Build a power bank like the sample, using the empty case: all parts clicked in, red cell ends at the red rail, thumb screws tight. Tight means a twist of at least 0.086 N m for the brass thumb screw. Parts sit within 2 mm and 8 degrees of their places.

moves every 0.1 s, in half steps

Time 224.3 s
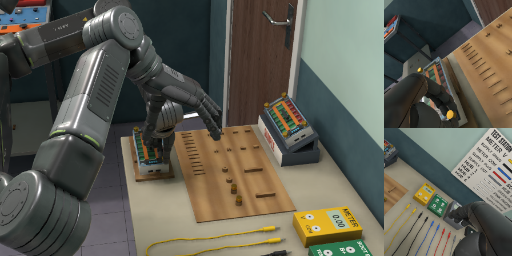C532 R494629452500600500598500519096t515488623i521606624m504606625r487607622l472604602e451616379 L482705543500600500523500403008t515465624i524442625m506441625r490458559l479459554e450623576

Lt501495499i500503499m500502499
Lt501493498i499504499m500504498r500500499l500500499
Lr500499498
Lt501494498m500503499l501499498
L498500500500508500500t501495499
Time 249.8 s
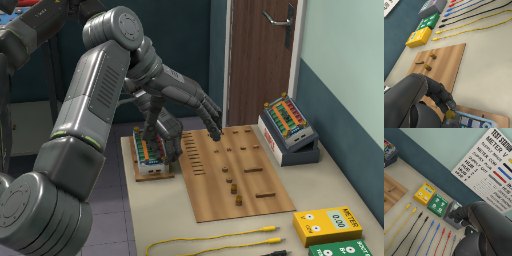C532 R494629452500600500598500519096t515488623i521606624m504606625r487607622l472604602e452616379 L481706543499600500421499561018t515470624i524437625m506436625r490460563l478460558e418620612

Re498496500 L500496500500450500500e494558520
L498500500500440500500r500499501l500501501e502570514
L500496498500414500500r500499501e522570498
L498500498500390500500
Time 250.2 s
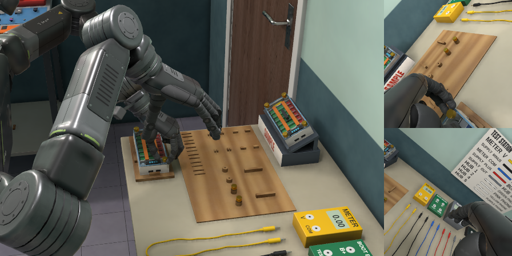C532 R493629452500600500598500519096t515488623i521606624m504606625r487607622l472604602e452616379 L481706544499600500403499523018t515470624i524437625m506436625r490460565l478461559e419633614

L502496496500376498500l501500500
L502500496502370498500e601516421
L502498496502370500500e601502407
L500498496502368502500e593500401
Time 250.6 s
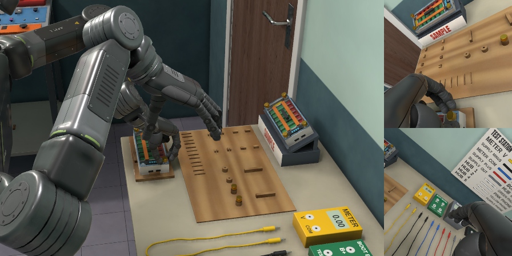C532 R494629452500600500598500519096t515488623i521606624m504606625r487607622l472604602e451616379 L481706543500600499418499442018t515470624i524437625m506436625r491460566l479461559e435637601

L498498496502368502500e579474397
L498500498502370502500e565450397
L500498500502370502500e549436405
L500500502502382502500e535446418
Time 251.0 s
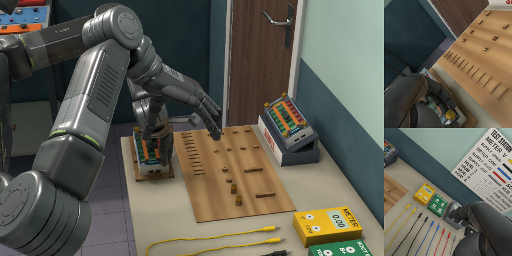C532 R493629452500600500598500519096t515488623i521606624m504606625r487607622l472604602e451616379 L482706543501600499502499400018t515470624i524437625m506437625r491460566l479461559e448630583

L500498500502424502500
L496498502500468502500i500499500
hold
hold
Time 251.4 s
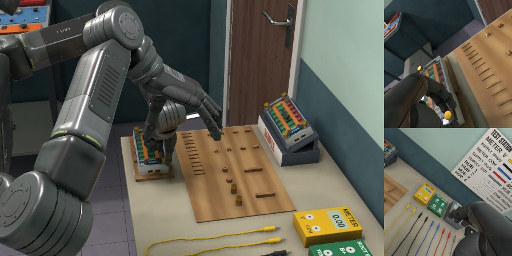C532 R494629452500600500598500519096t515488623i521606624m504606625r487607622l472604602e451616379 L482706543500600500525500403018t515470624i524437625m506436625r491460566l479461559e450626577

Li499500500
Lt500496500i500504500m500504500
L500500500
Lt500496500i500504500m500504500
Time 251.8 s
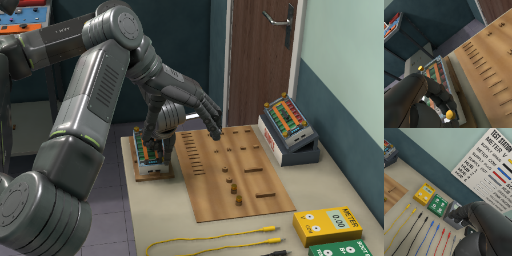C532 R494629452500600500598500519096t515488623i521606624m504606625r487607622l472604602e451616379 L482706543500600500525500403012t515467624i524440625m506439625r491460566l479461559e450626577

Lt499500500i499500500m500501500
Lt501489496i499505498m500506497r500500499l500500499
Lt503476490i498511495m499512494r500500497l500500497
Lt505465481i497518492m499518490
L498498500500502500500t503471485i497514494m499516492r500500497l501500497
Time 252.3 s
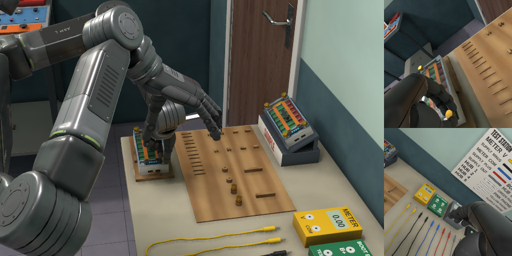C532 R494629452500600500598500519096t515488623i521606624m504606625r487607622l472604602e451616379 L482706543500600500525500403005t516462623i523443624m507440624r491460563l479461557e450627577

L494496502500536500500t502478490i498511496m498513494r499500497e494482504
L490496502500584500500t502476489l501499498
L488496502500618500500t501477490r500500497l500500498
L488496502500630500500i498512495l500500498e459462557
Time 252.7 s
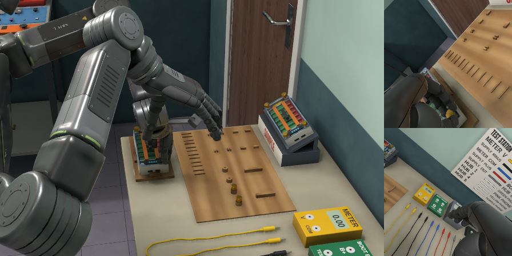C532 R494629452500600500598500519096t515488623i521606624m504606625r487607622l472604602e451616379 L481706543499600500481500402004t518461623i523442624m505442624r490460560l479460554e447622581

L492496504498632500500t499476489i498513495r500499497l500500498e449464569
L492498504498632500500t499473487i497516494m500514494l500499498e435484587
L492498504498634500500t498475488i497515494m501513494e418508609
L494496506500634500500t498478490i497514495m501512495r500499499l500499499
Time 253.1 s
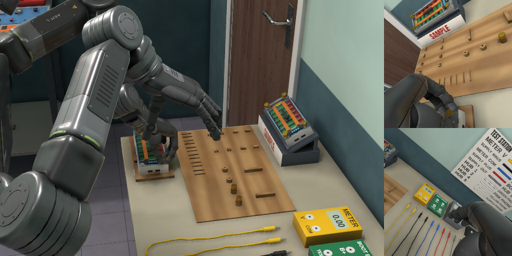C532 R493629452500600500598500519096t515488623i521606624m504606625r487607622l472604602e451616379 L480706543499600500412499452003t518461623i524442625m505442624r490459557l479460552e436619596

L494498506500630500500t497480492m501511495l500499499
L494498504498624500500t496482493i498512496m500510496r500499499e419488561
L494498502498606500500t495486495i498511496m500507497r499499499
L494498500498576498500t494489496i498511496m499506498r499499499l500499500
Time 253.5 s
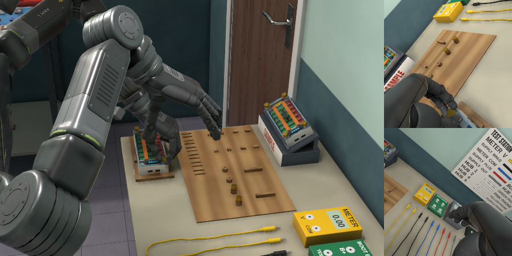C532 R494629452500600500598500519096t515488623i521606624m504606625r487607622l472604602e451616379 L480706544499600501405499531006t518461623i524440626m507442625r490458556l478459551e421617609

L494498500498550500500t493493497i498509497m500505498e492468492
L496498502498538500500t496495498m500505498
L496498502498536500500e508460474
L496498502498536500500t499492497m500507497e506478484
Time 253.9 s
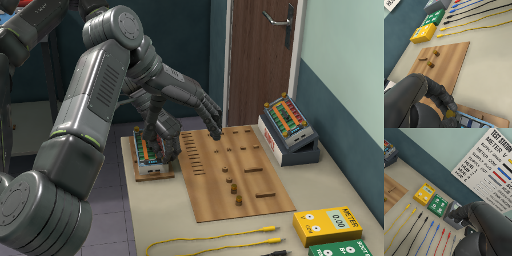C532 R494629452500600500598500519096t515488623i521606624m504606625r487607622l472604602e451616379 L480706543500600500418499558007t514462623i524442625m506440626r490457556l478458551e420611606

L498498502500534500500t500491497m500508497e502498498
L498500502500536500500m500509496e494532520
L498500502500544500500t500490496i498507497
Re502504500 L498498502498552502500e481604548
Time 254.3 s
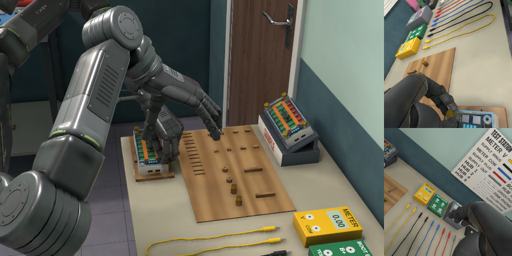C532 R493629452500600500598500519096t515488623i521606624m504606625r487607622l472604602e451616379 L480706544500600501432499574006t514462623i524442625m506440625r490457556l478458551e420615609

L496498502498556502500t500489496
L496498504498556500500t502484494i499508497m499510496
L498498502500568500500t502480492i498511496m499512495
L498498502500586500500m500513494
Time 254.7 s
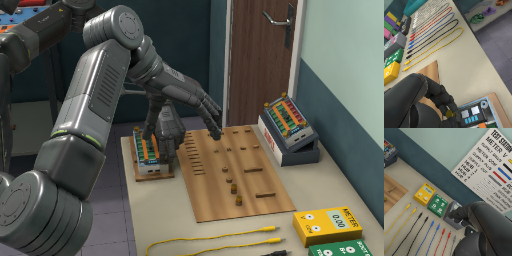C532 R494629452500600500598500519096t515488623i521606624m504606625r487607622l472604602e452616379 L480706544499600500469499595005t514462623i524443625m505440625r490457556l478458551e419631613

L498498500500608500500i497512495m500513494e561544463
L500498500498620500500
L498498500500628500500t502482493i498510496m500511495e589520425
L498498498500630500500t502486495i499508497m500509496
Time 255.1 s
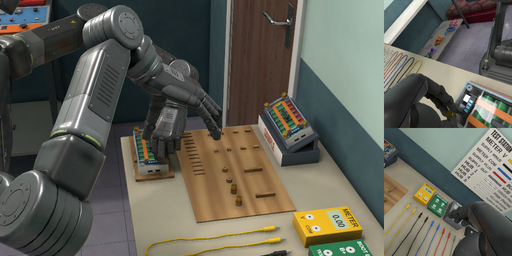C532 R494629452500600500598500519096t515488623i521606624m504606625r487607622l472604602e452616379 L481706544500600500544500590005t514462623i523443625m506441625r490457556l478458551e433638604

L498498498500632500500t502485494e581504409
L498498498500634500500
L498498498502622500500t500485495m500507497e555492419
L496498500502580500500
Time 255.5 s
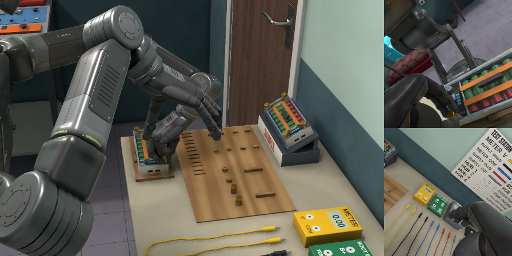C532 R494629452500600500598500519096t515488623i521606624m504606625r487607622l472604602e452616379 L481706543500600499597501525005t518464624i524443625m506444624r490457556l478458551e446639588

Lt496485494m500505498
L496498502
Lt494486495i498507498m500503499
L496498502502500500500t494487496i499506498
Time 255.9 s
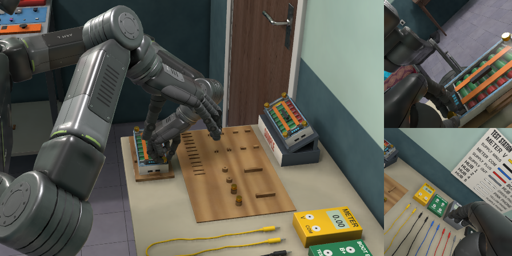C532 R494629452500600500598500519096t515488623i521606624m504606625r487607622l472604602e451616379 L481706543499600499599501511005t519464624i524443625m506444624r490457556l478458551e447638585

L496498502502496500500t497494498i499503499m500501499
L496498500502490500500t501500500i500500499m500500499
L496498502502462498500t500501500i500499500m500499500
L496496502502424498500t500501500i500498500m500498500e471500546
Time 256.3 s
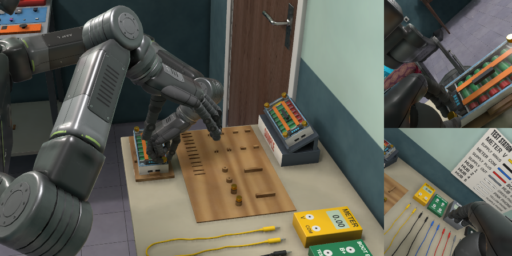C532 R494629452500600500598500519096t515488623i521606624m504606625r487607622l472604602e451616379 L481706543499600500598501520009t520467624i523442625m506443624r490457556l478458551e447639587

L498496504502394498500t499501499i500498500m500497500
L498498506500382500500t500502499i500497500m500497500e441496577
L496498506500380500500i500497500
L496498504500380500500t500501500m500497500r500501501l500501501e421488579
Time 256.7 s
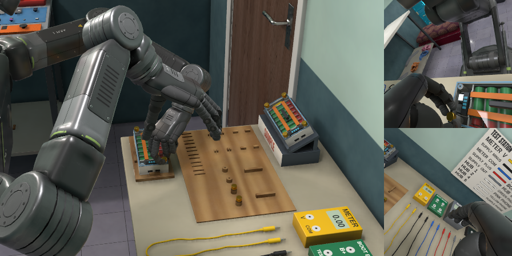C532 R494629452500600500598500519096t515488623i521606624m504606625r487607622l472604602e452616379 L481706544499600500560500580014t519469624i523439625m506440625r490457556l478458551e436638600

L496496502500380498500t499500500i500498500r500501502l500500502
L496496502500380498500l500500502e421474561
L496498500500388498500t498501501m500499501r500500502l500500503
L498498500500404498500l500500501e448456529
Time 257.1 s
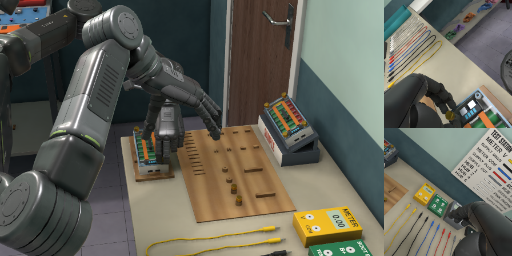C532 R493629452500600500598500519096t515488623i521606624m504606625r487607622l472604602e452616379 L480706544499600501495499600017t518469624i523438625m506437625r490458558l477458553e422634612

L498500500500416498500r500500502l500500502
L498498500498438498500
L496500498498468498500r500500502e494470498
Ll501501500
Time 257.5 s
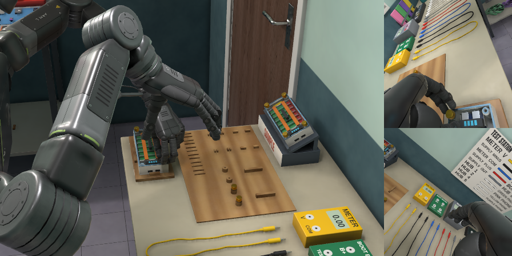C532 R493629452500600500598500519096t515488623i521606624m504606625r487607622l472604602e451616379 L480706544499600500446500584018t516470625i523437625m506436626r490458560l477458555e417626614

Ll501501500
L498498500500500500500t500499499r500501501
Ll501501501
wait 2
Lm500500499
L496498500
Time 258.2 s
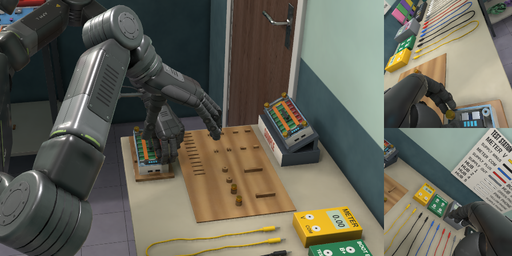C532 R493629452500600500598500519096t515488623i521606624m504606625r487607622l472604602e452616379 L480706544500600500446500584017t516469624i523437625m506436625r490459562l478460556e418625613

L496498498
hold
hold
hold
Lt499499501i500501501m501502501r500501504l500501504
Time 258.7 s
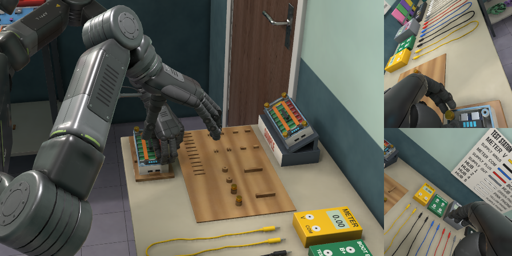C532 R493629452500600500598500519096t515488623i521606624m504606625r487607622l472604602e452616379 L480706544500600500446500584018t516469624i523437625m506436625r490459562l478460556e418625613

Lt499497501i500503501m501504501
Li500504500m500499500r500500503
Lt499495500i500505500
Lt500494498i500503499m500505498l501500499
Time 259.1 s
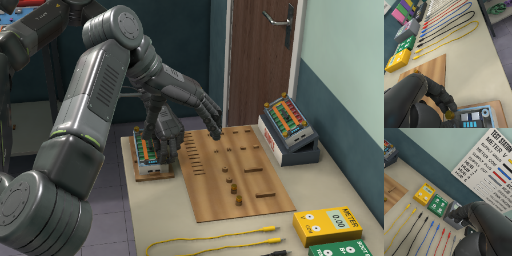C532 R494629452500600500598500519096t515488623i521606624m504606625r487607622l472604602e452616379 L480706543500600500446500584013t515466625i524441626m506436625r490460566l478461560e418625613

Lt502481493i499509497m499513496r500500498l501500498
Lt504469485i497515493m499519492r500500497l501500497
Lt504467482i497516493m499521490r500500497
L500498500500506500500t503471485i498510495m499519491r500500497l501500497
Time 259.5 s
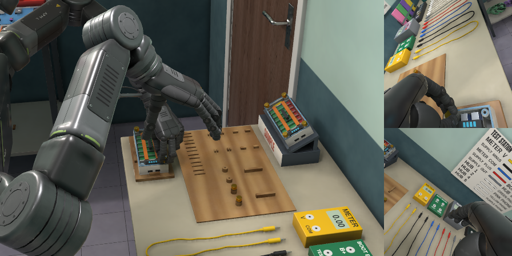C532 R494629452500600500598500519096t515488623i521606624m504606625r487607622l472604602e452616379 L480706544500600500446500584002t516460623i523449623m508438625r490460563l479461557e418625613

L502498502500534500500t501479490i499504498m498516493r500500497e502546508
L504498502500564500500t500483492i499501499m497514494r500500497l501499498
L504498502500582500500t500482492i499501500m500515493r500499497l500500498
L504496500500588500500t499482492i499504499m500516493l500500498
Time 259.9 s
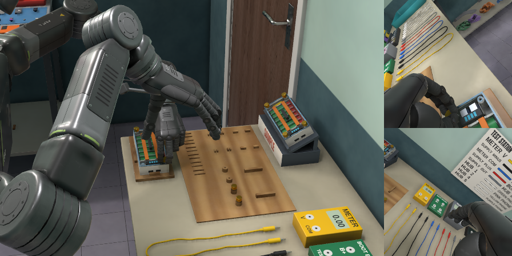C532 R493629452500600500598500519096t515488623i521606624m504606625r487607622l472604602e452616379 L481706544500600500485500599001t519459622i523447624m506439625r490460559l479461554e420634613

L502496500500590500500t497480491i498507498m500516493r500499497l500500498e557528463
L502498500498584500500t495481491i498507497m499515493l500499498
L500498498500556500500t494483492i498506497m499513494r500499498
L500496498500526500500t492485493i499505498m500511495l500499499
